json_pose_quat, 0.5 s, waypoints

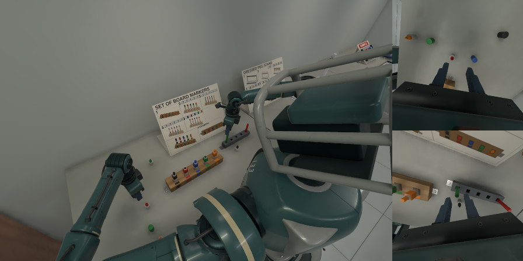R 460 -188 126, 1 1 -100, 52 -86 0, 30. L 380 361 142, 0 0 -100, 98 22 0, 42. Base. Camera -17 331 811, 59 -38 -71, -54 -84 0
{"right": {"position": [0.460, -0.188, 0.126], "rotation": [0.002, -0.963, -0.268, -0.004], "gripper": 0.030}, "left": {"position": [0.380, 0.361, 0.142], "rotation": [0.001, 0.626, 0.779, 0.001], "gripper": 0.042}, "base": [0.000, 0.000, 0.000]}

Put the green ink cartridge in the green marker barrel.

{"right": {"position": [0.458, -0.187, 0.097], "rotation": [-0.001, -0.963, -0.269, 0.000], "gripper": 0.008}}
